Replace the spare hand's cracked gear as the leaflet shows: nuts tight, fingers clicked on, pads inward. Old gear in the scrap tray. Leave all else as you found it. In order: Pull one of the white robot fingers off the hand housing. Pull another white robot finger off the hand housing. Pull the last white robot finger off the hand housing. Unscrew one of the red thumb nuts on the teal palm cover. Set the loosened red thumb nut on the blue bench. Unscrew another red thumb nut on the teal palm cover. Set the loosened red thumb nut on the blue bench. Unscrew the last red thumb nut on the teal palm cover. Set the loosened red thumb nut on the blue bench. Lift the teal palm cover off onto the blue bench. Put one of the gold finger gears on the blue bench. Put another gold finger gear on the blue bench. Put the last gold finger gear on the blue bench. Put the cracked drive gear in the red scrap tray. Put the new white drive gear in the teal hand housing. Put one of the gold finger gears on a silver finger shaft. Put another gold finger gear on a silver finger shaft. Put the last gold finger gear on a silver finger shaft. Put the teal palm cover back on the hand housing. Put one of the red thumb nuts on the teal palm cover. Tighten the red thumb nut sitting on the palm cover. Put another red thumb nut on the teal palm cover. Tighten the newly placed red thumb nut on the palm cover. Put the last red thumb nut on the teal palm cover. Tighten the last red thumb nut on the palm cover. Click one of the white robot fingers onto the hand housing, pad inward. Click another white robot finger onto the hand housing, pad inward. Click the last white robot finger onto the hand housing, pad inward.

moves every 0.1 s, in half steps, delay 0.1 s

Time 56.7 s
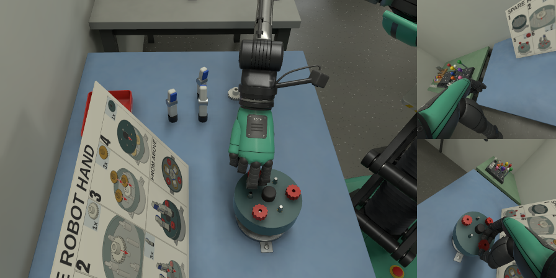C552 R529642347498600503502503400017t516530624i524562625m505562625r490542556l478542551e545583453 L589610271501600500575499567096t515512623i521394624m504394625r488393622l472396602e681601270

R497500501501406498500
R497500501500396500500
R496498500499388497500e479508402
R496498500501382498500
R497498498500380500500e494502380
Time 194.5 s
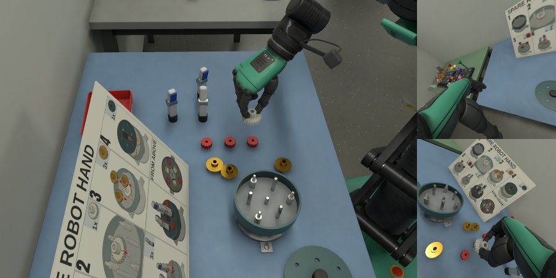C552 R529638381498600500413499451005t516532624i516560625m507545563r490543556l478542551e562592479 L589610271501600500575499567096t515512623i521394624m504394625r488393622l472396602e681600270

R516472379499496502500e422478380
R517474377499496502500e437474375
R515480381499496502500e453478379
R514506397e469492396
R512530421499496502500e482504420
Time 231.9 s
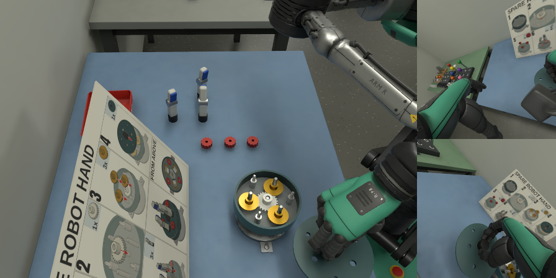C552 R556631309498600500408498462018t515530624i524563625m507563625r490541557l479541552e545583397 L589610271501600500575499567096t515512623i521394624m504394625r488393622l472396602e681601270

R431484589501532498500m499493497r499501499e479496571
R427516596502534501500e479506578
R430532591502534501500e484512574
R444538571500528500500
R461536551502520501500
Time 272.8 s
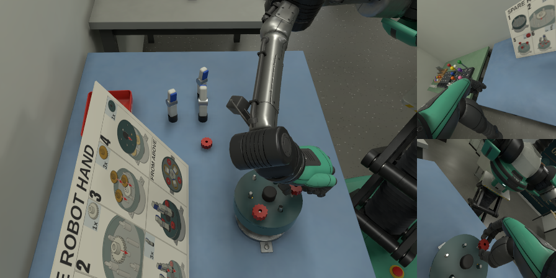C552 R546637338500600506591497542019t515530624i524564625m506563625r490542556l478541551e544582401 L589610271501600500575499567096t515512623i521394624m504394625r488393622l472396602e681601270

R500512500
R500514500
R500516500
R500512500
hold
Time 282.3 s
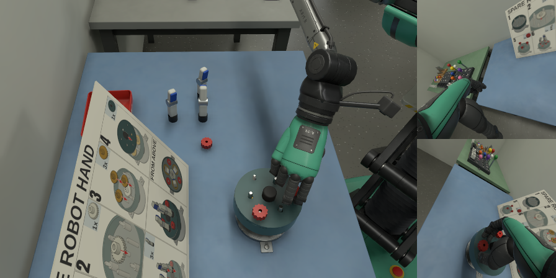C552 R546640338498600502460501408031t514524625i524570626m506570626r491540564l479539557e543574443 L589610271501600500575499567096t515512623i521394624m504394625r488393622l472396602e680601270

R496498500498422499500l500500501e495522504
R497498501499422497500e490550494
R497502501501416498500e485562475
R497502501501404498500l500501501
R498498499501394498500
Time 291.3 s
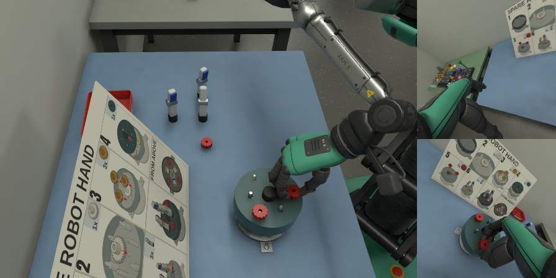C552 R545641337498600499401498516017t515530624i525562625m507563625r490543556l478542551e541579415 L589609271501600500575499567096t515512623i521394624m504394625r488393622l472396602e680601270

R501500498502578501500t503516495i498492497m499493497e532454430
R501498498502540501500t500503500i500498500m500499500e521466464
R501498498500500500500t499499500i500501500m501501500e514470492
R500494500500456500500t500498500i500501500m501501500e502470524
R502490501500422500500t500498499i500502499m500501499
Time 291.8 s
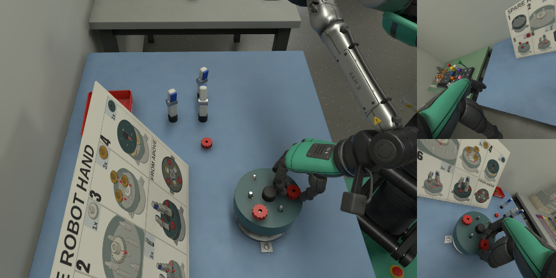C552 R545641337497600500414497552020t515529624i525563626m507565626r490543556l478542551e546570402 L589610271501600500575499566096t515512623i521394624m504394625r488393622l472396602e680601270

R501490503501400498500t500498500i500502500m500502500
R501490503500386500500t500495500i499506500m500505499r500498502l500499502
R501494503500382500500t500496500r500499504e485510616
R501496503500384500500r500498507l501498505
R501498503498388499500i499501500m499500500l501499503e500526607
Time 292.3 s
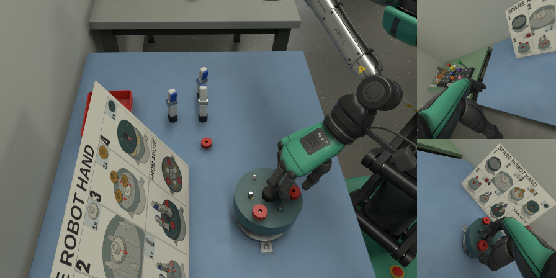C552 R545640337498600501406498467030t515524624i525569626m507570625r490542558l478541553e543568424 L589610271501600500575499567096t515512623i521394624m504394625r488393622l472396602e681601270

R499500502498394499500r500500504
R500500500498406499500t500500501r500500502l501499503
R497500501498416499500r500500502
R496500500498420499500
R496500500498422499500r500499501l500500502
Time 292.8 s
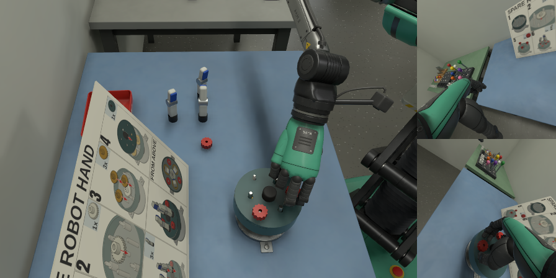C552 R546640338497600503478502402032t515523625i524570626m506570625r490541565l479539558e543575444 L589610271501600500575499567096t515512623i521394624m504394625r488393622l472396602e681601270

R497498501499422497500r500499501e493540496
R497500501501420498500e487554483
R497502501501408498500e484556460
R500502500501396498500
R500500500501388498500
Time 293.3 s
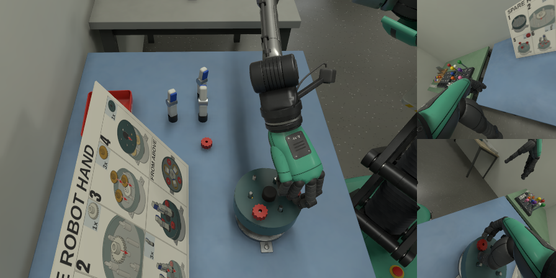C552 R546640338498600502556503417031t515524625i524570626m506570625r490540566l479539560e541586441 L589610271501600500575499567096t515512623i521394624m504394625r488393622l472396602e681601270

R501498498501384498500e493512398
R501502498501382498500
R501508498501382498500t500503500i500497500m500498501e510498385
R501510498503392499500t500506500i500494500m500496501e517490396
R501508498503410502500t500506500m500495500e519492416
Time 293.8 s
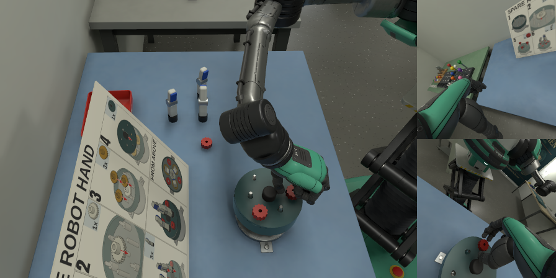C552 R545641338499600501600501510028t515526625i524568626m506569626r490540566l479539560e539590415 L589610271501600500575499567096t515512623i521394624m504394625r488393622l472396602e680601270

R501504498503446502500t500506500i500494500m500494500e514494448
R502500501502480501500t500503500i500499500m500494500
R499500502502496501500t500502499i500498499m500499499
Rt501511497i499494498m500496498r500500499l500500499
Rt502519494i499490497m500492496r500500497l500500497
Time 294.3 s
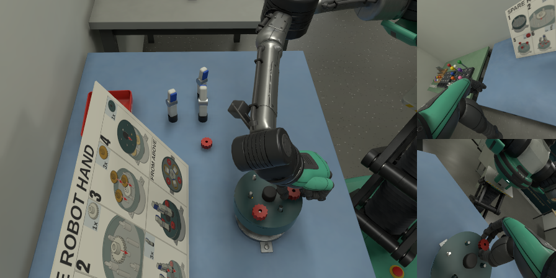C552 R546642338499600502591501542020t515529625i524565626m506564626r490540566l479539560e542588404 L589610271501600500575499567096t515512623i521394624m504394625r488393622l472396602e681601270

Rt502519494i498490497m500491496l501500497
Rm500491496r500500497
Ri498490497r500500497l501501497
R501500503
Rr500500497l500500498
Rt503520493m500491496r500500497l500500498
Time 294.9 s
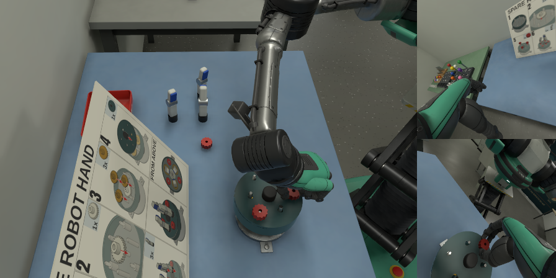C552 R546642338498600502591501542018t514531624i524563625m506563625r490540560l479540555e542588404 L589610271501600500575499567096t515512623i521394624m504394625r488393622l472396602e681601270

Rt503522492i498489497m500490496l500500498
Rt503525491i498488496m499488495r500501498l500501498
R499498502500514500500t504526490i498487496
R501498503500542500500l500501499
R501498503500572500500r499501499l500501499
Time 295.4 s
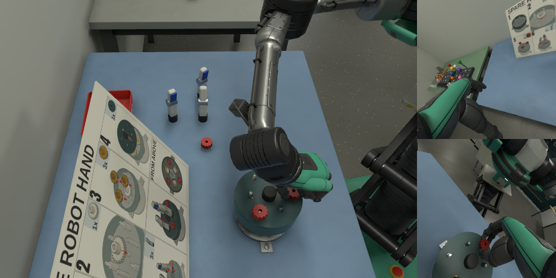C552 R545642338498600502594501534017t514531624i524563625m505563625r491541557l479541552e542588404 L589610271501600500575499567096t515512623i521394624m504394625r488393622l472396602e681601270

R501498503498598499500e482500585
R501498503497612501500
R501498503499618502500r500502499
R501498503498618499500e504488611
R501498503498614499500
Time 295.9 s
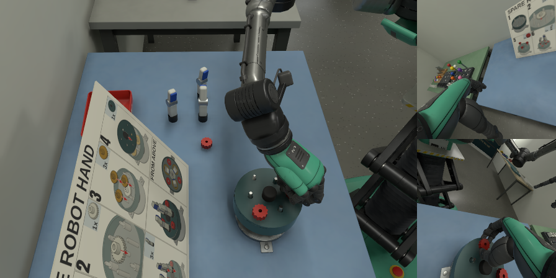C552 R546642338498600503582504443017t515532624i524563625m505563625r490542556l478541551e539589427 L589610271501600500575499567096t515512623i521394624m504394625r488393622l472396602e681601270

R501498503498608499500
R502498501497596501500
R502498501497586501500e512478539
R502498501498584499500
R502500501500584500500
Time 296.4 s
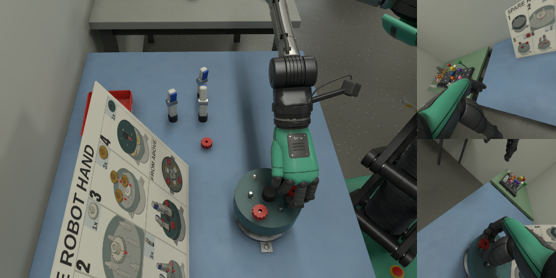C552 R546643338499600502513503401017t515532624i524564626m505563625r490543556l478541551e542584445 L589610271501600500575499566096t515512623i521394624m504394625r488393622l472396602e681601270

R502500501499584502500
R502500501499590502500
R500498500502600501500t503524491i497486495
R500500500502610501500
R501500498501616503500e492482391
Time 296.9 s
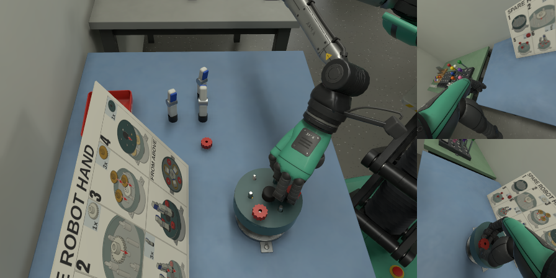C552 R545642338499600501427500432017t516532624i524564626m505563625r490543556l478541551e541581440 L589610271501600500575499567096t515512623i521394624m504394625r488393622l472396602e681601270

R498500499501610503500
R496502502502594501500
R498502503501570498500e506498434
R499500502501536498500t509525491
R499498502501510498500
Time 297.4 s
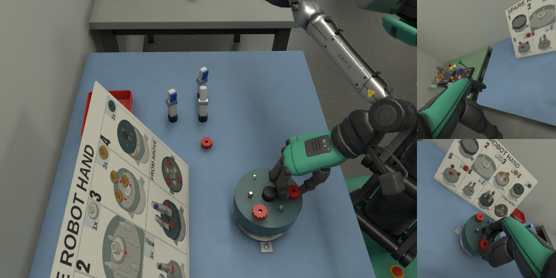C552 R546641337497600500400497506016t510531624i524563625m505562625r490543556l478541551e541579416 L589610271501600500575499567096t515512623i521394624m504394625r488393622l472396602e681601270

hold
hold
R500500500501522498500t510526490
R500500500501544498500e509492461
R501498498500554500500e516476454
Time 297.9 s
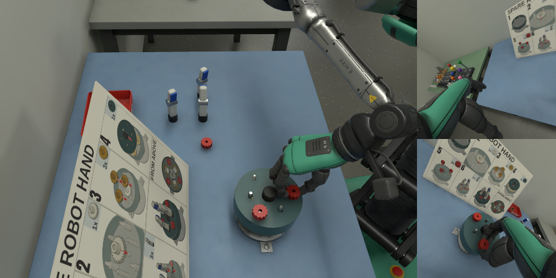C552 R546641338497600500401497514016t512531624i524563625m505562625r490543556l478541551e541579413 L589610271501600500575499567096t515512623i521394624m504394625r488393622l472396602e680601270

R501498498500550500500e519468456
R500498500500532500500
hold
Rt510525490
hold
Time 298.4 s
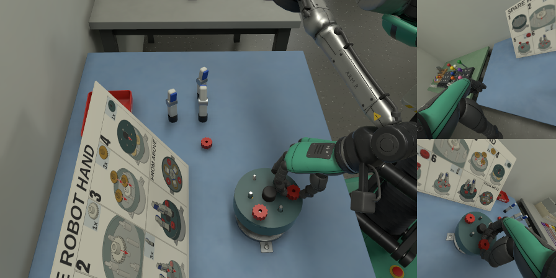C552 R546641337497600501411497546017t512531624i524563625m505563625r490543556l478541551e544574405 L589610271501600500575499567096t515512623i521394624m504394625r488393622l472396602e680601270

Rt508520494i498490497m500491497
Rt502507498i499496499m500497499e503490499
R499496502t499500500i500501500m500501500
R501484503t500499500m500501500e506474501
R498468503500496500500t500499500i500502500m500502500e506472510
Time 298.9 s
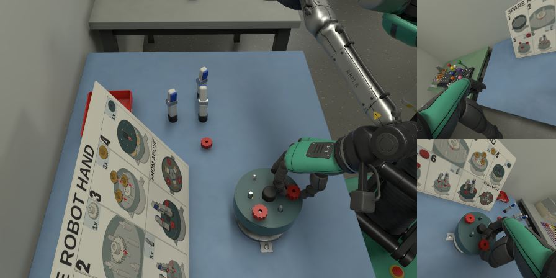C552 R545641337497600501411497546020t512529624i524564625m505564625r490543556l478541551e544573404 L589610271501600500575499566096t515512623i521394624m504394625r488393622l472396602e680601270

R486458515500480500500t500499500i500502500m500503500e499472537
R471460534500462500500t501494500i500506500m500506500r500498502l500499501e489478577
R449474556498438499500t502495500i500504500m500504500r500499504l500499503
R434490572498418499500m501502500r500497505l501497504
R427506585500406500500t502499500r500499506l501499505
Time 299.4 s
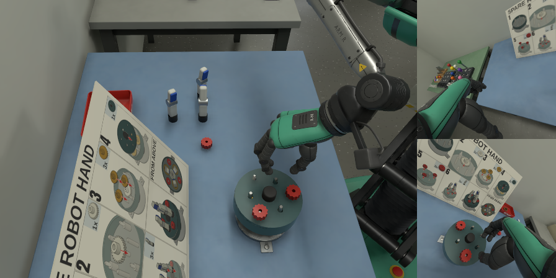C552 R537632346498600500401498512030t513524624i524569625m505570625r490542559l478540553e543567421 L589610271501600501575499566096t515512623i521394624m504394625r488393622l472396602e681601270

R427512585500404500500r500500504
R433514579500408500500r500500504l500500503
R437514572499416502500
R440518567497422501500l500500502
R442528563498426499500r500500501
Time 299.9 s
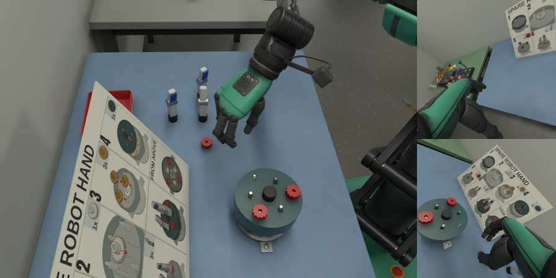C552 R519636367499600502425501434030t515524624i524569625m506570625r490540565l479539558e551585466 L589610271501600500575499567096t515512623i521394624m504394625r488393622l472396602e681601270

R443534561500430500500
R449552556499438502500
R455576548497446501500
R469580533499462502500
R485564517499480502500
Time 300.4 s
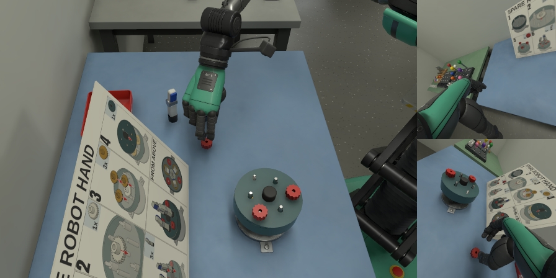C552 R506651382501600502474502404030t515524624i524569625m506570625r490540566l479539559e558592475 L589610271501600500575499567096t515512623i521394624m504394625r488393622l472396602e681601270

R497538505
hold
hold
hold
R499508502500502500500
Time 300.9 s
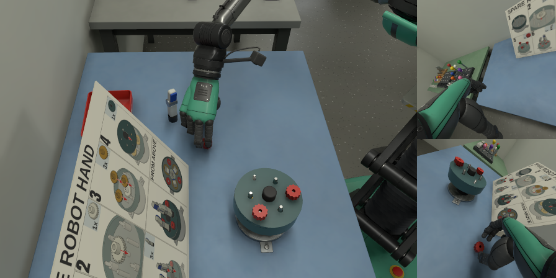C552 R505658383500600502479502402031t515524624i524569625m506570625r490540566l479539559e557593473 L589610271501600500575499567096t515512623i521394624m504394625r488393622l472396602e681601270

R499518502
R502526501502502501500
R502528501t500503500i500497500m500497500
R500518500500500500500t500505500i500495500m500495500
Rt500505500i500495500m500495500
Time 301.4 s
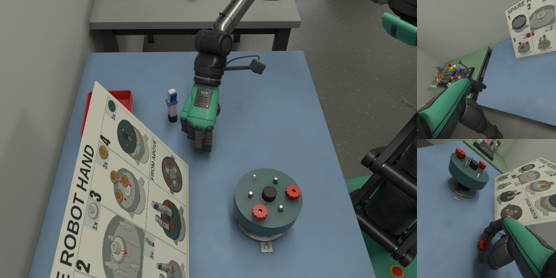C552 R505664383500600502478502402028t515525624i524568625m506568625r490540566l479539559e556593473 L589610271501600500575499567096t515512623i521394624m504394625r488393622l472396602e681601270

Rt500505500i500495500m500495500
R502500501500498500500t501500500i499499500m500495500
Rt500501500i499498500m500499500
Rt501507498i499496499m500498499r500500499l500500499
Rt501514496i499494498m500496498r500500497l501500497
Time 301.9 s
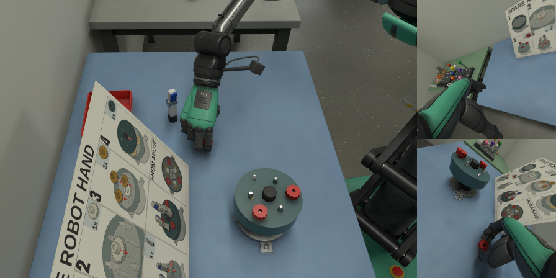C552 R505664383500600502479502402021t515527625i524564626m506563626r490540566l479539559e556593472 L589610271501600500575499567096t515512623i521394624m504394625r488393622l472396602e681601270

Rt501516495i499493497m500494497
Ri499493498r500500497l501501497
R500498500i499492498m499493497r500500497l500500498
Rl500500498
Ri499491498r500500497l500500498
